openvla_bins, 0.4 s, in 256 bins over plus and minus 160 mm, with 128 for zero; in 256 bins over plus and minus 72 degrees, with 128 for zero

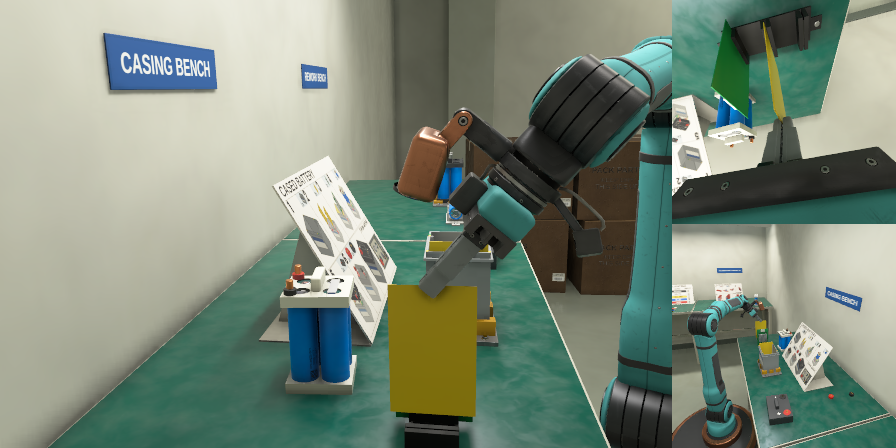R 102 61 615, -60 75 29, -19 22 -96, 1. Camera 403, -4 -97 -22

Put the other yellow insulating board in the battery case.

132 59 128 128 127 126 1
